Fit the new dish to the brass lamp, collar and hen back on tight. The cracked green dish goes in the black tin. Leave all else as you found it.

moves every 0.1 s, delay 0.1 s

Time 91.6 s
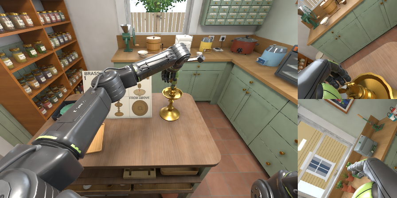C538 R625521272573490567568512428096t515488623i521606624m504606625r487607622l472604602e581598266 L534588393500600500509500400043t515481624i521423625m504422625r488424621l472422609e469555332 E527538

Lt500501500i500501500m500502500
hold
Lt500497500i500505500m500504500r500504500l500505500
Lt500496500m500505500
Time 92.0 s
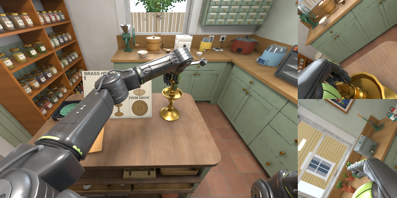C538 R625521272573490567568512428096t515488623i521606624m504606625r487607622l472604602e581598266 L535590393500600500509500400041t515480624i521425625m504424625r488424621l472423609e470555332 E527538

Li500505500m500505500r500505500l500505500
Lt500497500i500505500m500505500r500504500l500505500
Lt500497500i500505500m500505500r500504500l500505500
Lt500497500i500506500m500505500r500504500l500505500
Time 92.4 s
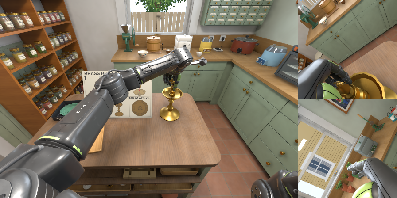C538 R625521272573490567568512428096t515488623i521606624m504606625r487607622l472604602e581598266 L535590393500600500509500400030t515476624i521432626m504431625r488430621l472430609e470555332 E527538

Lt500502500i500501500m500505500r500504500l501505500
Lm500505500r500504500l501505500
Lt500499500i500503499m499500500r500505500l500505500
Lt500491498i500507498m500501499r500506500
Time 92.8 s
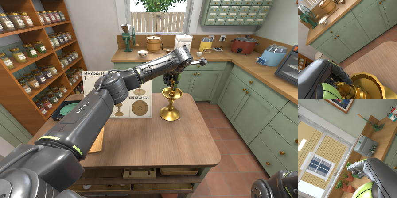C538 R625521272573490567568512428096t515488623i521606624m504606625r487607622l472604602e581598266 L535590393500600500509500400028t515478624i521433626m504436626r488435621l473436609e470555332 E527538

Lt501484497i500510498m500503499
Lt501484496i499511497m500504498
hold
Li499512497m500504499r500501500l500501500
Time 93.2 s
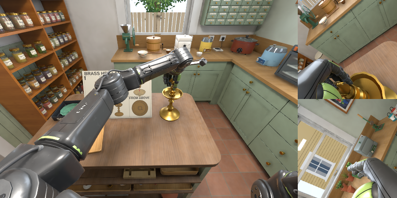C538 R625521272573490567568512428096t515488623i521606624m504606625r487607622l472604602e581598266 L535590393500600500509500400024t514474624i521434626m504436625r488441621l472439609e470555332 E527538

L500498498500503500500t502485497
L500498499500521500500t502484496m501504499
L500499499499541500500i500513496
L499499498500549500500e471506504
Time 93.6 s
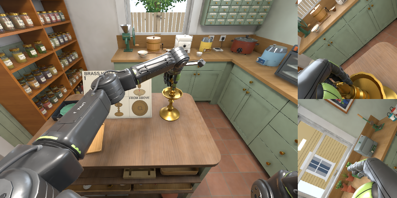C538 R625521272573490567568512428096t515488623i521606624m504606625r487607622l472604602e581598266 L535590393500600500477500403024t514474624i521434626m504436625r488441621l472439609e463557333 E527538

L499499498500550500500t503481495i499514496m500505498
L500499498500548500500t503479494i499515496e490503500
L500499498500546499500t502480494i499516495
L500499498499540499500
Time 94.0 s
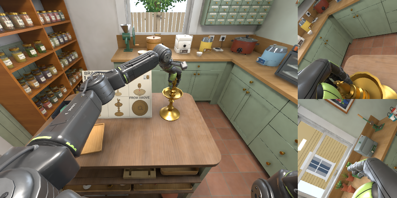C538 R625520272573490567568512428096t515488623i521606624m504606625r487607622l472604602e581597266 L535589393500600500418500442023t516473624i521433626m504437625r488441621l472440609e458558333 E527538

L500499497500531500500
L500499497500525501500
L500499497500523501500
L499499497500522501500
